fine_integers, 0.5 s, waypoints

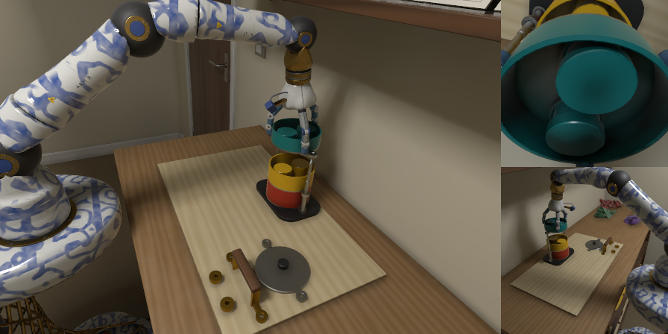R 687 -49 230, 15 4 -99, 27 96 8, 124, tips 0 -71 147, 61 35 147, -60 35 147. Base. Camera 242 -639 589, 39 74 -54, 90 -44 5
68747,-4916,23000,4129,29662,909,12412,0,-7056,14731,6110,3494,14691,-5979,3489,14734,0,0,0

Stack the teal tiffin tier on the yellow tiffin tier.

68830,-4882,18612,4135,29647,903,10944,0,-5471,14896,3856,2164,14887,-3923,2344,14929,2,-2,-1
